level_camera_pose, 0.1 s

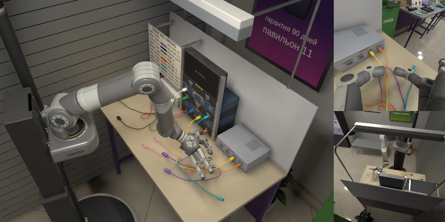R 218 1205 941, 80 57 -20, -19 -8 -98, 20, tips 0 -23 158, 30 124 157, 0 21 161, -30 125 157. Camera 1338, 0 69 73, 100 0 0
R555801485580557480481492402020t500500500i500500500m500500500r500500500

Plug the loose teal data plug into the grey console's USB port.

R557805474572561468467490406021t500499500r500500501
